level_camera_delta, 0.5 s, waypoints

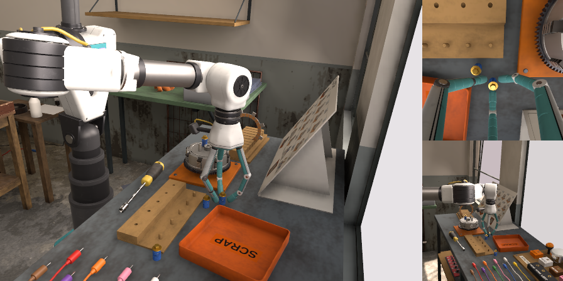R 48 459 708, 0 100 -1, 78 0 63, 26, tips 0 -19 199, 17 10 199, -16 10 199. Base. Camera 482, 2 40 92, 100 -4 0

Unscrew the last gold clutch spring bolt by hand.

R498465507500512500501t500499500i500500500m499501500 B500500500
